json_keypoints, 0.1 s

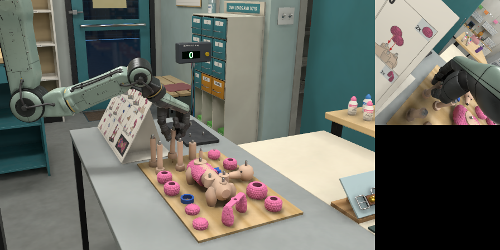R 524 -38 887, 0 0 -100, 96 29 0, 9, tips 20 41 148, 31 69 150, 8 69 150, -13 49 75. Camera 206 -1209 1327, 29 90 -32, 95 -30 0
{"arm": {"points": [523.8, -38.7, 1007.1, 510.4, -42.4, 887.0, 538.2, -34.1, 887.2], "thumb": [19.8, 41.3, 148.1], "index": [30.8, 69.5, 150.0], "middle": [8.2, 69.4, 149.8], "ring": [-13.1, 48.6, 74.9]}}

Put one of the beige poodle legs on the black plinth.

{"arm": {"points": [539.0, -30.7, 1050.0, 530.1, -33.8, 930.0, 548.8, -26.8, 930.1], "thumb": [20.6, 51.6, 144.9], "index": [29.7, 64.0, 148.3], "middle": [7.3, 64.4, 148.0], "ring": [-13.1, 48.6, 71.9]}}
